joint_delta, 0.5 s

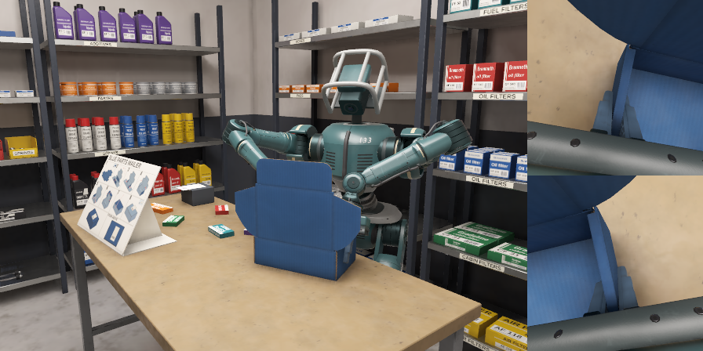R joints 108 27 -123 99 -102 57 78, 537 -116 830, 39 -1 -92, 0 -100 1, 9. L joints 111 28 -125 101 -102 55 77, 543 129 845, 42 1 -91, -1 -100 -1, 9. Torso joints 298. Base. Camera 1593 477 1303, -85 -48 -20, -49 87 -1

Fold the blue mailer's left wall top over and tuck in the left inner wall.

R498496498498493499508491 L454493504483457493510499 T499 B500500500
